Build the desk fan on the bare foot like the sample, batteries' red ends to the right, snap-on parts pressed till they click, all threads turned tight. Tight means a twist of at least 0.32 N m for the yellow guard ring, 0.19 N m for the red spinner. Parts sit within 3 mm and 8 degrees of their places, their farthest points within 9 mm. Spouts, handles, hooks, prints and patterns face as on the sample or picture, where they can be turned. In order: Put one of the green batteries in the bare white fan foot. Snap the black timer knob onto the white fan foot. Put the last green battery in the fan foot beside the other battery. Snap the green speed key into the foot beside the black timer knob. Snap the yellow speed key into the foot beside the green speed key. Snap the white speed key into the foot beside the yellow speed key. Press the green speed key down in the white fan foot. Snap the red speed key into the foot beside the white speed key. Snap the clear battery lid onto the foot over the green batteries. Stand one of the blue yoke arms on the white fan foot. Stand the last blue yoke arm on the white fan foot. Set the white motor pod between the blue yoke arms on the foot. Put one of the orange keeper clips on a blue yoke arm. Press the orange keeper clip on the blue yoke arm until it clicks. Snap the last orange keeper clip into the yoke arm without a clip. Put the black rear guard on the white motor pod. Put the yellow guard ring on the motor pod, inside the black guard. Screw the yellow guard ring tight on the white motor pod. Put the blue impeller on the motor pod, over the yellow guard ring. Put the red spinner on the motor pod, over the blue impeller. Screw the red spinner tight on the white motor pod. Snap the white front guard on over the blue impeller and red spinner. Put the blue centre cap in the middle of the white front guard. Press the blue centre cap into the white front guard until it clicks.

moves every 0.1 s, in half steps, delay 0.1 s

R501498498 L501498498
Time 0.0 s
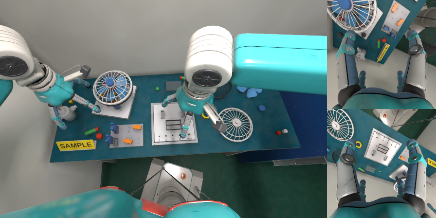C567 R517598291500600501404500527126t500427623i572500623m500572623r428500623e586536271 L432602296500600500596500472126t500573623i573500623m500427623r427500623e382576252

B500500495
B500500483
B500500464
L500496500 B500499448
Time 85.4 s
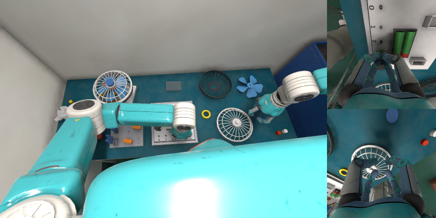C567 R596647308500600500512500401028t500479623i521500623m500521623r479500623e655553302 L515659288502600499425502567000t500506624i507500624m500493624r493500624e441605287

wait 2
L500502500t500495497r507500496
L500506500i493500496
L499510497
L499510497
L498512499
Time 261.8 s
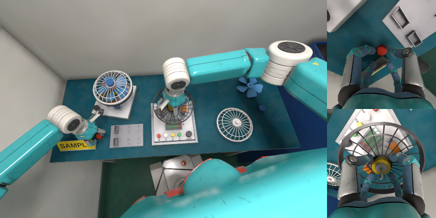C567 R507640314500600500477500597054t500467623i533500623m500534623r466500623e579582319 L423661286499600500600501506039t500526623i526500623m500474623r473500623e394585223

R501496498500390500500
R500498500500392500500e496476507
R501498498500392500500
R501496498499392502500
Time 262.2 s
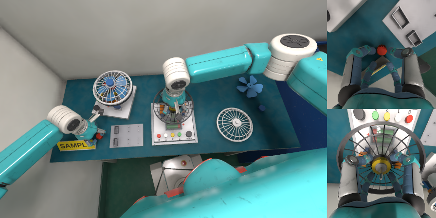C567 R507640314500600500414500551054t500466623i534500623m500534623r466500623e578578321 L423661286499600500600501506039t500526623i526500623m500474623r473500623e394585223

R501496498499390502500
R501498498500392500500
R501498498500392500500
R499498497500392500500e496482503
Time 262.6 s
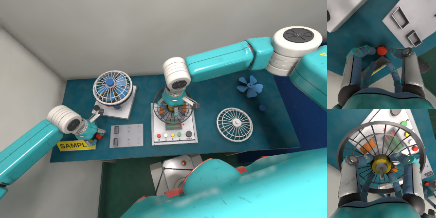C567 R507640314500600500401500483054t500466623i534500623m500534623r466500623e578574322 L423661286499600500600501506039t500526623i526500623m500474623r473500623e394585223

R500496500502390501500
R501498498500394500500t500504500i496500500m500495500r503500500
R501498498499414502500t500511500i488500500m500488500r511500500
R501498498500436500500t500511500
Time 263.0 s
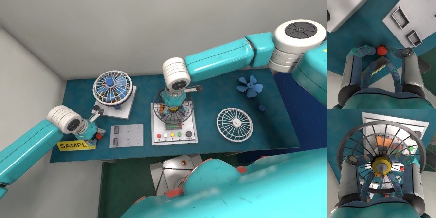C567 R507640314500600501443501418053t500467623i533500623m500533623r466500623e577571322 L423661286499600500600501506039t500526623i526500623m500474623r473500623e394585223

R501498498500466500500t500505500i495500500m500494500r507500500
R501498498500488500500t500501500r501500500
Rt500513495i481500492m500480491r516500493
R501500498t500524488i467500481m500467480r531500483
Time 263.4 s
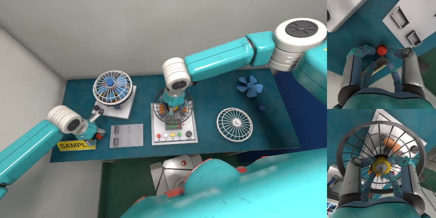C567 R507640314500600500479500402038t500474624i526500624m500526624r474500623e577570322 L423661286499600500600501506039t500526623i526500623m500474623r473500623e394585223

Rt500528484i463500475m500462474r536500477
Rt500525485i465500477m500465477r533500479
Rt500524487i467500480m500466479r532500481
Rr531500481
